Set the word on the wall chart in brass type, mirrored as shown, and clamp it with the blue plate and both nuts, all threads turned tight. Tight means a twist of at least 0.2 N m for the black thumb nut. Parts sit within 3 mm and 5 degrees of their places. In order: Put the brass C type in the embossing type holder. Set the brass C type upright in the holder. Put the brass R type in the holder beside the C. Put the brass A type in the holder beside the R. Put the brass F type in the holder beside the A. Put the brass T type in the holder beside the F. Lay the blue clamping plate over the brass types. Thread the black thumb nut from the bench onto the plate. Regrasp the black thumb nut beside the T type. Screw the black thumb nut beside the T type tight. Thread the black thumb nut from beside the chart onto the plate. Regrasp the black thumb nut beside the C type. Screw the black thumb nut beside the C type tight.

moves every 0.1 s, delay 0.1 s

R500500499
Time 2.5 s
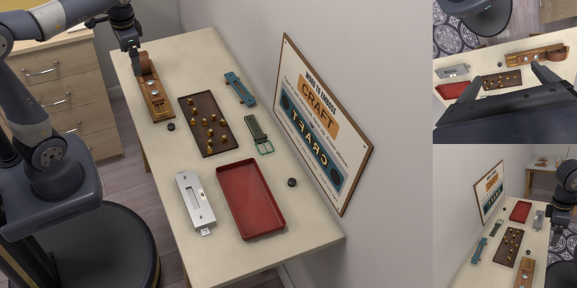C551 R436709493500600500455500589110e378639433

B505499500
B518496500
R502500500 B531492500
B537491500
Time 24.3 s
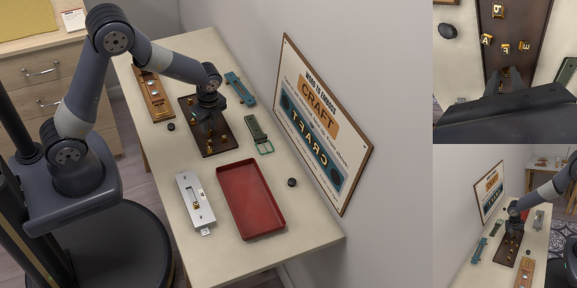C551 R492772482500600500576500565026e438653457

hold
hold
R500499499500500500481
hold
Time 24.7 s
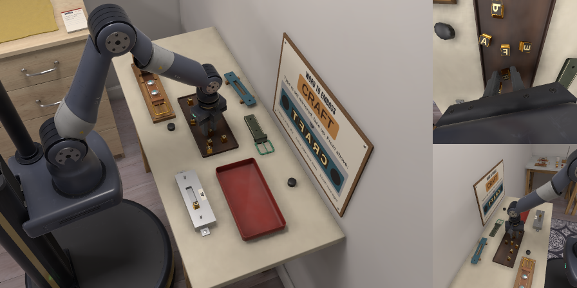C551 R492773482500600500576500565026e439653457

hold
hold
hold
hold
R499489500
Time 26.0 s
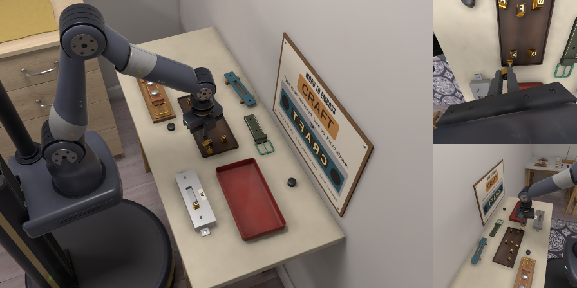C551 R488758456500600501584499554013e424644442

R491500446499509500500
R491502445499509500500
R491504446499508500500
R492506449499506500500
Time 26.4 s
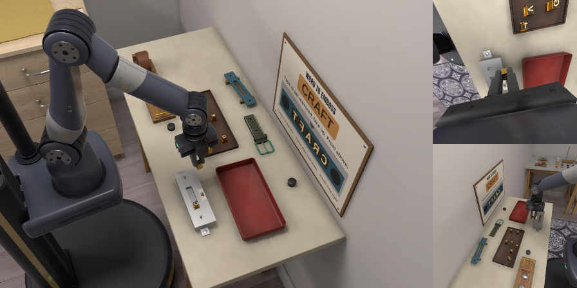C551 R485758436500600501590499544013e421643436

R493508455499505500500
R496511469
R499512483
R501510492
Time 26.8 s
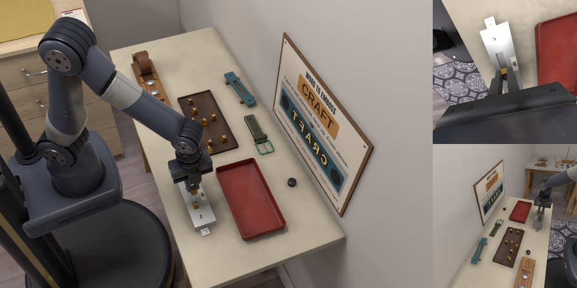C551 R482762417500600500593499537013e423644429

R501506497
hold
R500500500
hold
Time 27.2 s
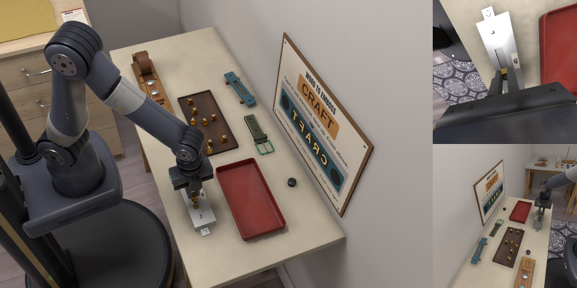C551 R482765415500600500593500537013e425645429

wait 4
R500501500
R500503499500501500500
R500505498
R499506498
R499506499
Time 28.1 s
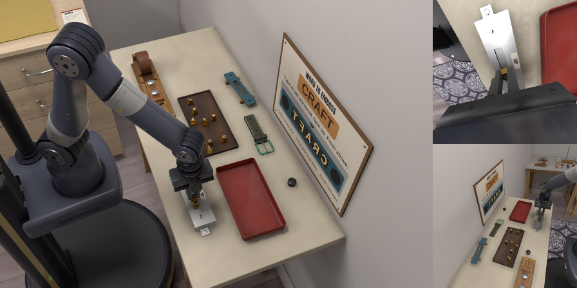C551 R482766415500600500593500537013e426645428

R500505500
R500505500
R500505499
R500505499
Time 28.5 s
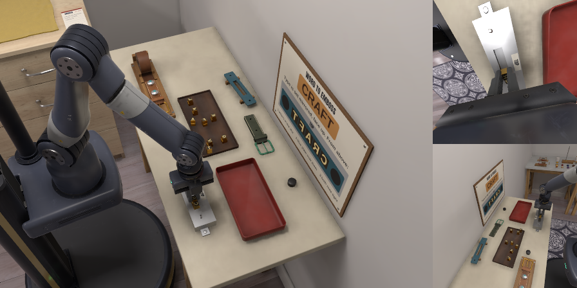C551 R482769415500600500593500537013e428646428

R500504500
R500502500
hold
hold
R499500500501500500510
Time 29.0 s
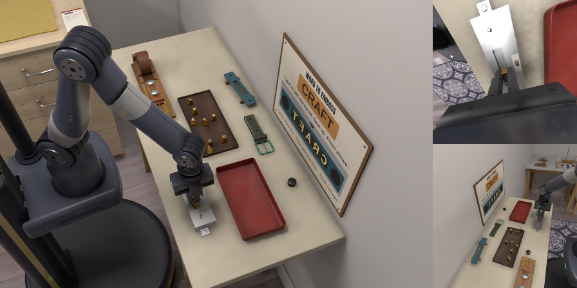C551 R483770414500600500593500537013e429647427

R499500500500500500509
hold
R500499500
hold
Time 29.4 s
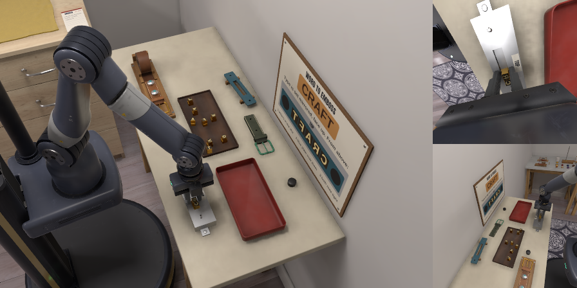C551 R482770414500600500593500537022e429647427

hold
hold
R500488502
R499478506500498500504
R498477523500491500500
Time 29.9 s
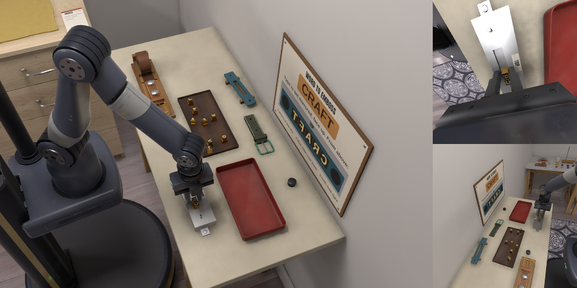C551 R483767415500600500593500537022e426645429

R497482541500484500500
R496488552500478500500
R496493555501473501500
R496496556501470501500
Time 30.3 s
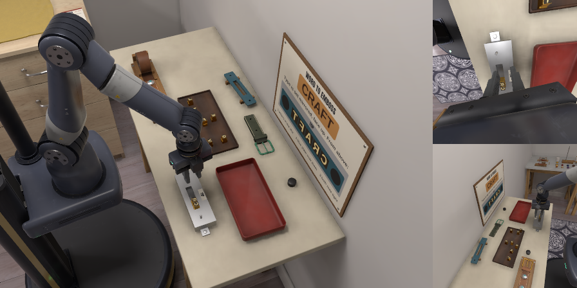C551 R481760433500600499580500560026e420643436

R496496557501468500500
R495498557501467500500
R496501557501466500500
R496504557500467500500
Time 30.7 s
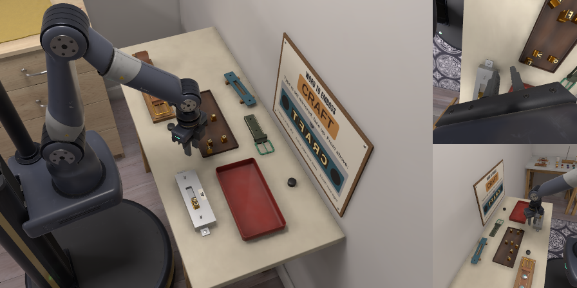C551 R480759454500600500549500587026e419643442

R496505557500469500500
R496505555501473501500
R497505553501477501500
R497507544501484500500
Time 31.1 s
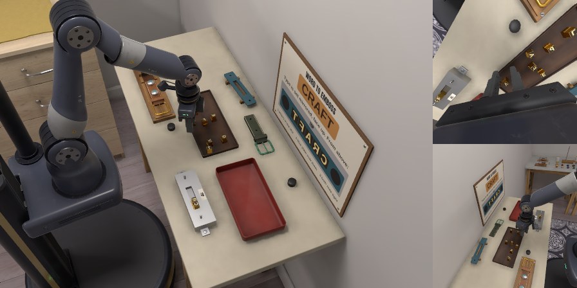C551 R478760478500600499506501600026e422645451

R498509532501491500500
R499509517501496500500
R500507506
R500505501
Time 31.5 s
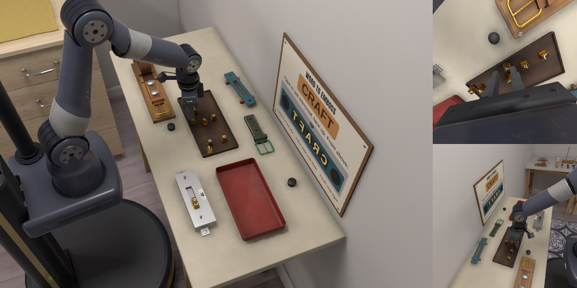C551 R477764493500600499490501599026e426647458

hold
R499501499
hold
hold
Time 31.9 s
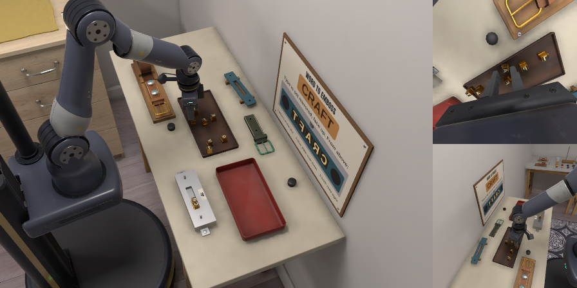C551 R477766493500600500489500599026e426648459

hold
R500508500500501500500
R500516500500503500500
R499516499
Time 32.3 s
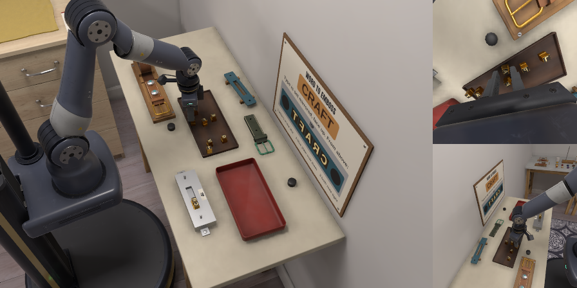C551 R477769493500600500492500600026e428649460

R499512499
R499507499
R499505499
hold
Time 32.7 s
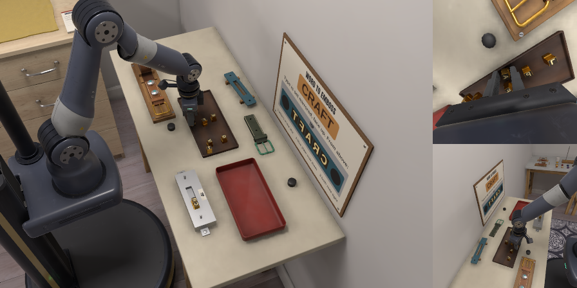C551 R476773493500600500492500600026e430650461

hold
R500499500500500500481
hold
hold
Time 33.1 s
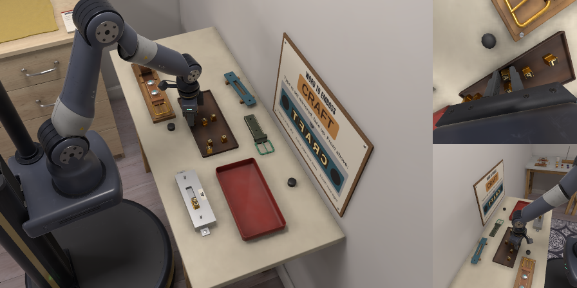C551 R476773493500600500492500600019e431651461

hold
hold
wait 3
R500489499
R500478497500501500500
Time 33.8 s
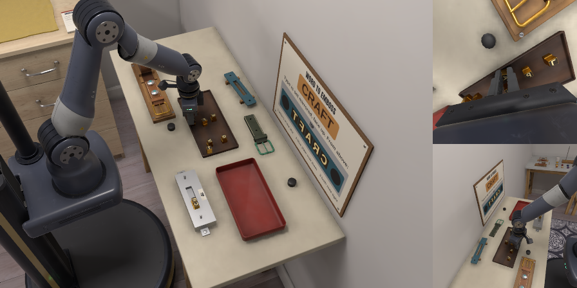C551 R476773493500600500492500600013e430650461

R500471486500506500500
R501470473500511500500
R501478459500517500500
R502488451500522500500
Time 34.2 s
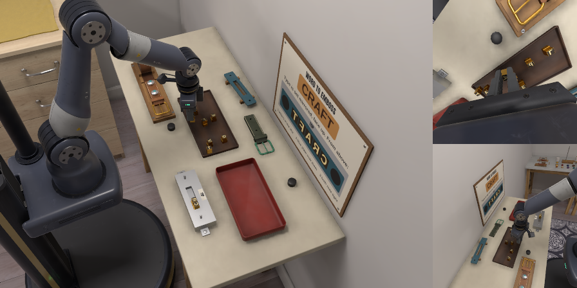C551 R477761485500600500504500600013e422645452

R502494448500526500500
R502495447500529500500
R502496447499531500500
R502498447499531500500
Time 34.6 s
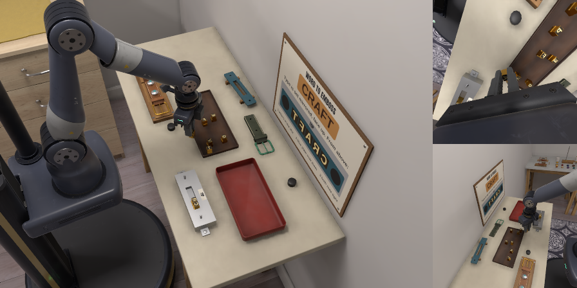C551 R478758463500600501543499590013e418642443

R502501447499531500500
R503503446499531500500
R503504446499528500500
R502505447499526500500
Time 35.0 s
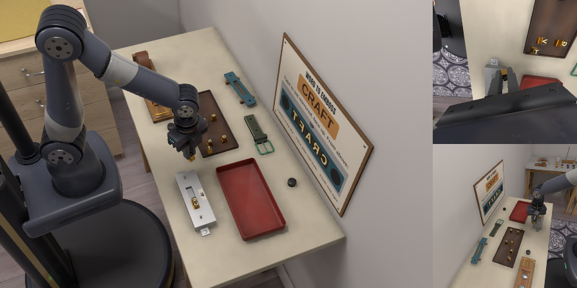C551 R479759440500600501578500562013e418642436

R502508453499521500500
R503511459499515500500
R503514474499508500500
R502514487499504499500
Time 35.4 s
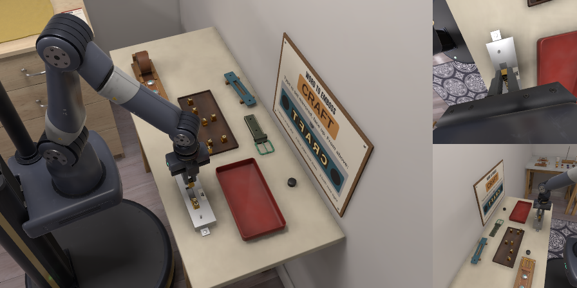C551 R480762421500600501592500538013e422644431

R501510495
R500506498500500500500
hold
hold
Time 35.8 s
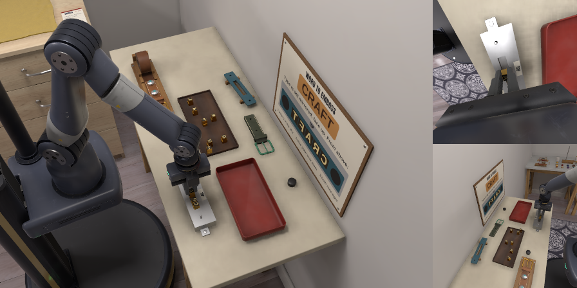C551 R480766419500600500593500537013e425645430

hold
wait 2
R501500501
hold
hold
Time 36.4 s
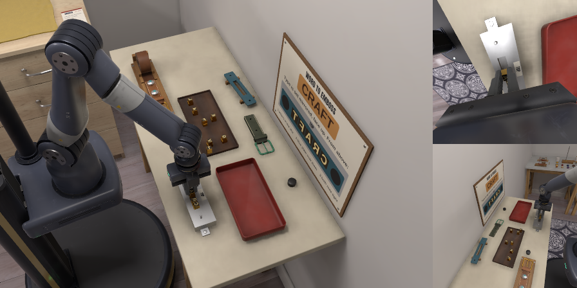C551 R481766420500600500593500537013e425645430

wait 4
R500500499
R500501497
R500503497
R500504498
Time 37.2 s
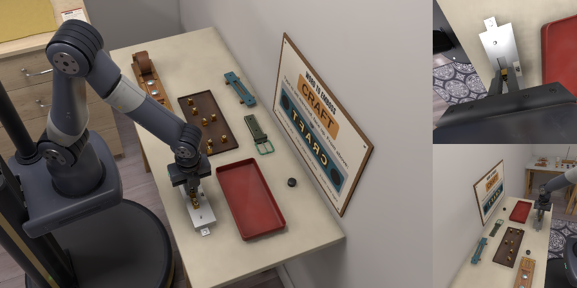C551 R481767419500600500593500537013e426645430

R500505499
R500505499
R500505499
R500504500
